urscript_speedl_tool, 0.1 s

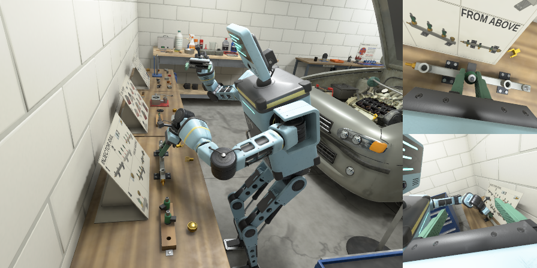R 3 292 1336, -10 9 -99, -99 1 10, 110. L -139 627 1015, -48 87 -8, -17 0 99, 23. Base. Camera 729, 4 45 89, 100 -8 0

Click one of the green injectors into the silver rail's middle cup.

speedl(in_tool([0.000, 0.000, 0.000, 0.00, 0.00, 0.00]), a=5) # right
rq_move(0) # right
speedl(in_tool([-0.010, 0.000, 0.019, 0.00, 0.00, 0.00]), a=5) # left
rq_move(254) # left
set_base([0.000, 0.000, 0.00])
